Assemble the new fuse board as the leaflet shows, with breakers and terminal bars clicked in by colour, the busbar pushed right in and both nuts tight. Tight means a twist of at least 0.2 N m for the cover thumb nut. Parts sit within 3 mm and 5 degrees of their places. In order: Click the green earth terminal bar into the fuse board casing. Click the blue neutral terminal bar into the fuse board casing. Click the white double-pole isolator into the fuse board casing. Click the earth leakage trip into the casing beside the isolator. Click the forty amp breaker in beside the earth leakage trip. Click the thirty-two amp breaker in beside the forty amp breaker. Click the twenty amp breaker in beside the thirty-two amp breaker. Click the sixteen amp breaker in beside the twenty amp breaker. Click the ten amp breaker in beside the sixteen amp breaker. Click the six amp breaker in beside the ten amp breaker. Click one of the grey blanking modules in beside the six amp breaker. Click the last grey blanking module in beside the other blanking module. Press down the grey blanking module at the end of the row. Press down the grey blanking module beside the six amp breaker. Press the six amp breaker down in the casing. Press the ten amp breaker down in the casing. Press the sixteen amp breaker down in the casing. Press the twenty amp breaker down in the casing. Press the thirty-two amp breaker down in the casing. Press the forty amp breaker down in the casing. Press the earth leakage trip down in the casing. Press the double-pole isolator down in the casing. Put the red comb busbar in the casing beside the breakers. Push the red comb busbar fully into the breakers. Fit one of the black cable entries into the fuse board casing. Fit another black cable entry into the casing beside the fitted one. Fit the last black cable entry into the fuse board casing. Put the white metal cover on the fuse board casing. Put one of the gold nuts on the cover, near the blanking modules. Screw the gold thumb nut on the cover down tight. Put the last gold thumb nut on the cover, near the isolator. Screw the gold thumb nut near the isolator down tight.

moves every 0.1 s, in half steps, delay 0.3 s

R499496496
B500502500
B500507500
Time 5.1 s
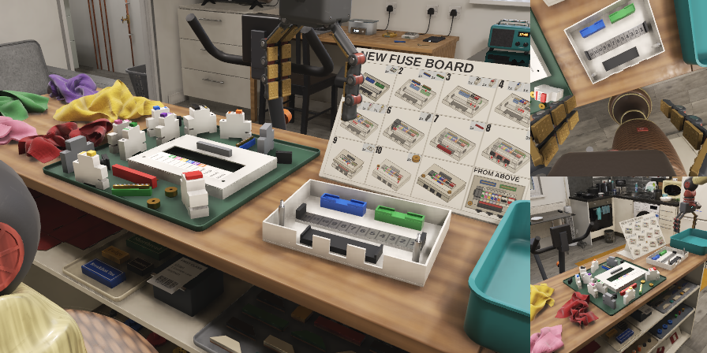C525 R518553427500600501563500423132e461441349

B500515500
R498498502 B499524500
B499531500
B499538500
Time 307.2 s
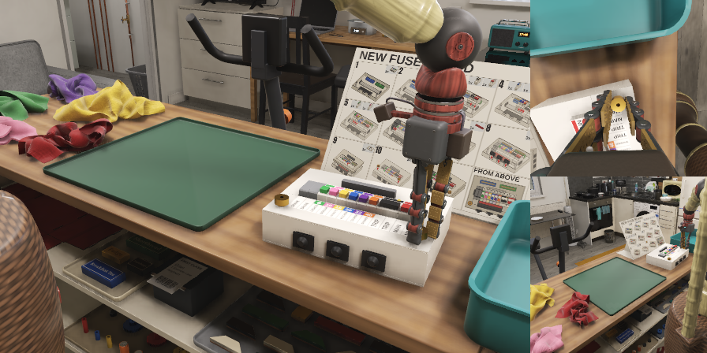C525 R561597419500600500420501440023e464485412

R498494502500626500500
R498494502500628500500
R498494502500628500500
R498494502498626500500
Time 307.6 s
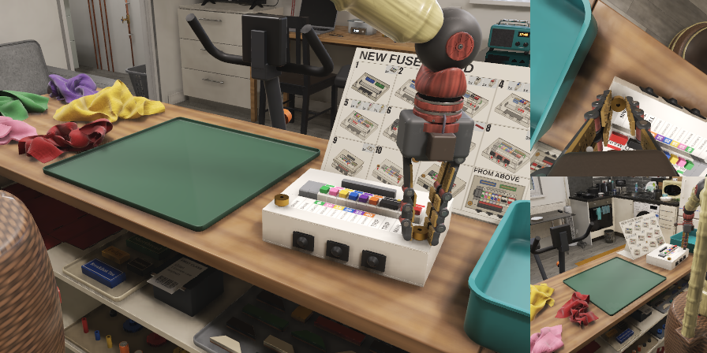C525 R561598419500600500406500535023e464485413

R498494502498618500500
R498494502498578500500
R498494502500532500500
R498494502500506500500
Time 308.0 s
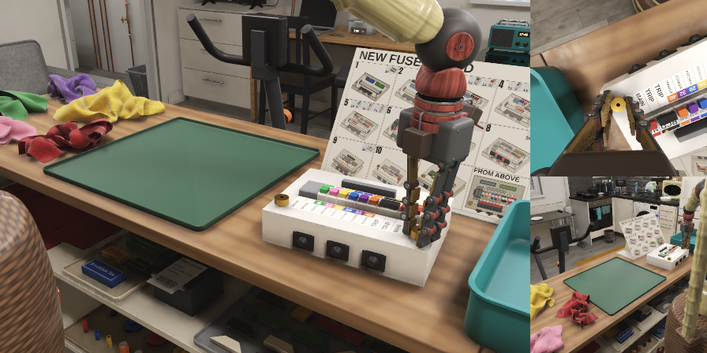C525 R561598419500600500456500590023e464485413

hold
hold
R498494502500500500510
R498494502500500500509
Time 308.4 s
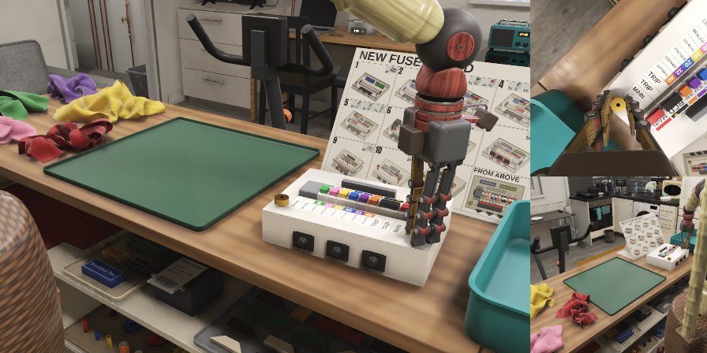C525 R561598419500600500470500595023e464485413

hold
hold
hold
hold
R496496499500472500500
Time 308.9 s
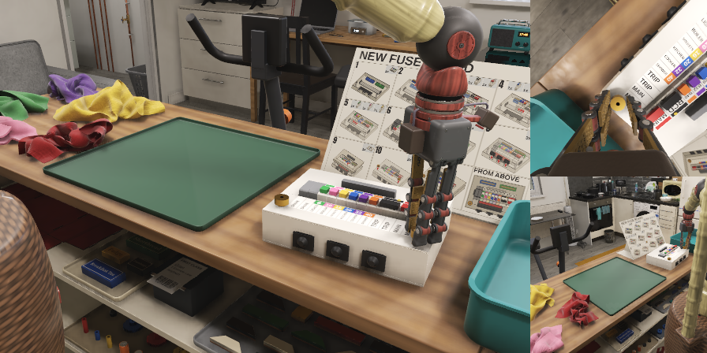C525 R561597420500600500470500596032e465485413

R496496499500424500500
R496496499500388500500
R496496499502376500500
R496496499502374500500
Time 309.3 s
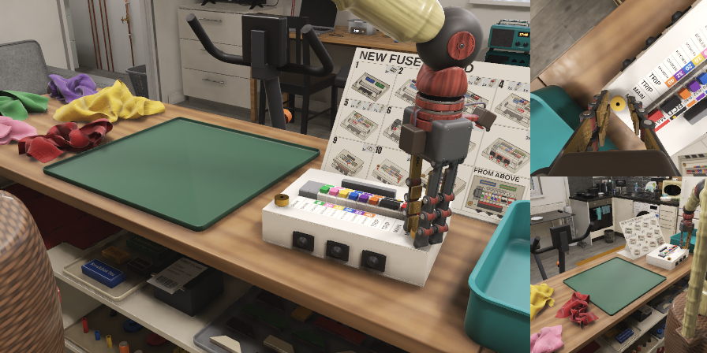C525 R561597419500600500450500586032e465485413

R496496499502372498500
R496496499502372498500
R496496499500372500500
R496496499500372500500
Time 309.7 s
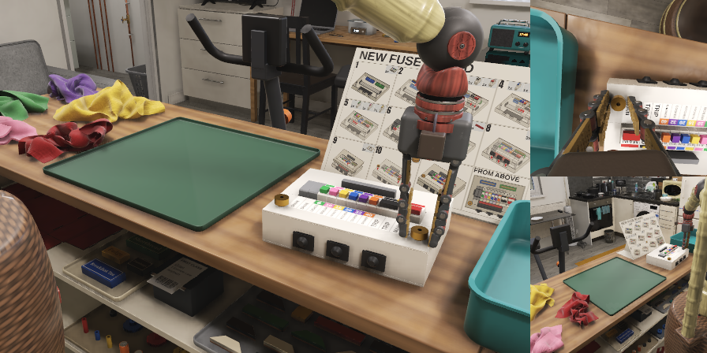C525 R561597419500600500401500516032e464485413

R498498500500374500500
R498496500502374500500
R498496500502372500500
R498494500502372500500
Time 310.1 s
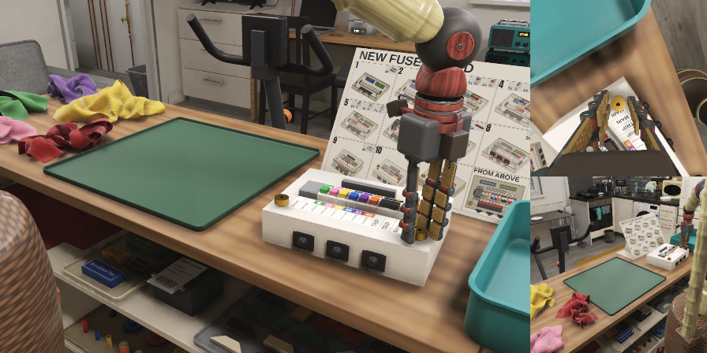C525 R561597419500600500426500433032e464485413

R498496500500374500500
R498496500500374498500
R498496502500372498500
R496494501502372500500
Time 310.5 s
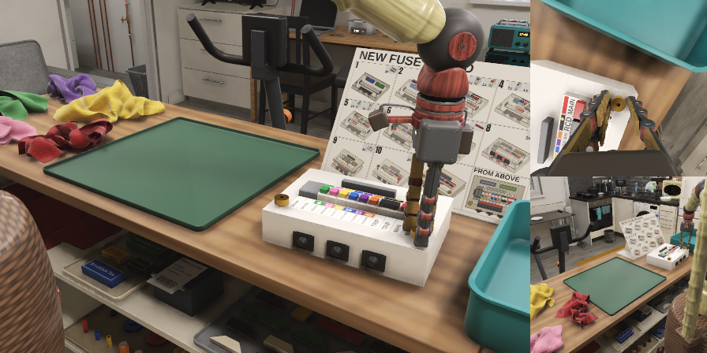C525 R561597419500600500506500400032e465485412

R496496501500372500500
R498496500500374500500
R498496502500374500500
R498496502502372500500
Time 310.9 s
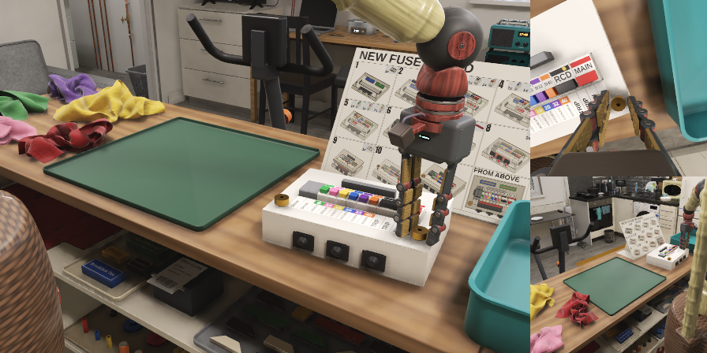C525 R561597419500600500582500442032e465485412

R496496501502372500500
R496496501502374500500
R496496501502374498500
R498496502500400498480
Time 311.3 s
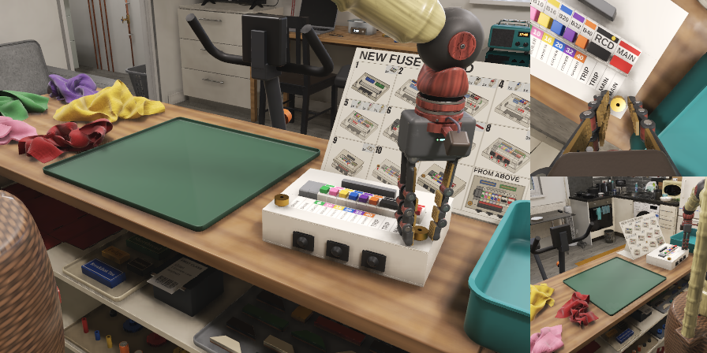C525 R561598419500600500596500527032e465486413

R498494500500446500500
R498494502500484500500
hold
hold
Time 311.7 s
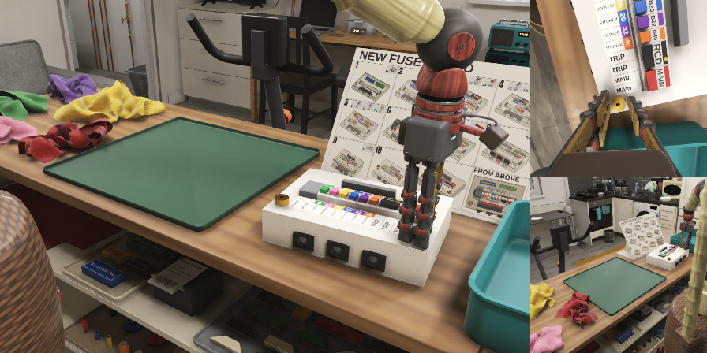C525 R561597419500600500558500581032e465485413

hold
hold
hold
hold
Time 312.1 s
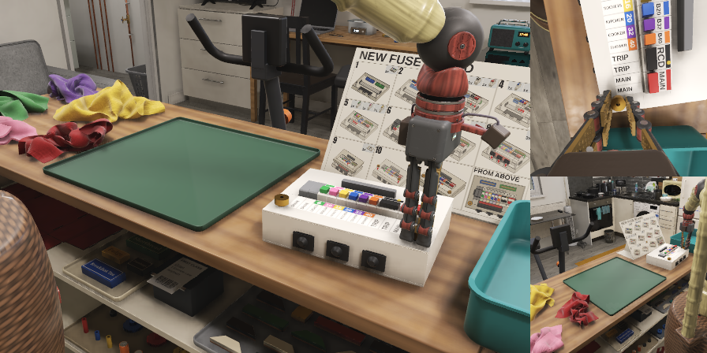C525 R561597419500600500558500582024e465485413

hold
R498496500500526500500
R498496500500574500500
R498496500498612500500
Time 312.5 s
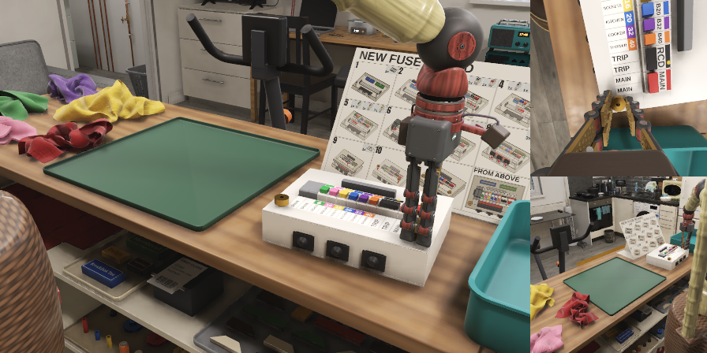C525 R561597419500600500558500582023e465485413

R498496500498626500500
R498496500498628500500
R498496500498628500500
R496496499498628500500
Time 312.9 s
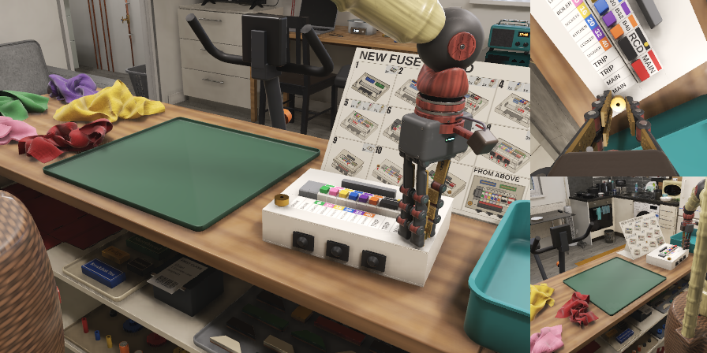C525 R561597419500600500596500530023e465485413

R496496499500628500500
R496496499500628500500
R496496499498626500500
R496496499498626500500
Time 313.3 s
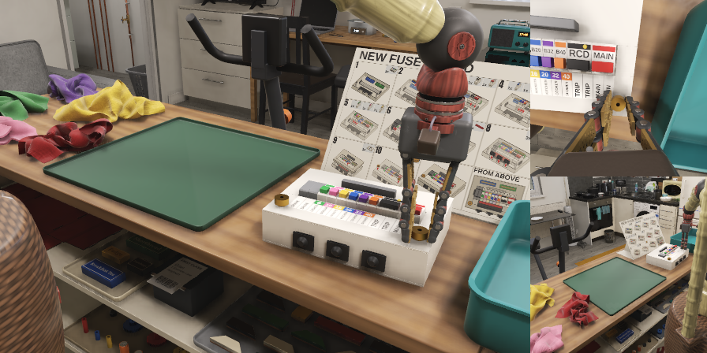C525 R561598419500600500583500444023e465485413

R496496501498628500500
R496496501498628500500
R496496501498628500500
R496496501498628500500
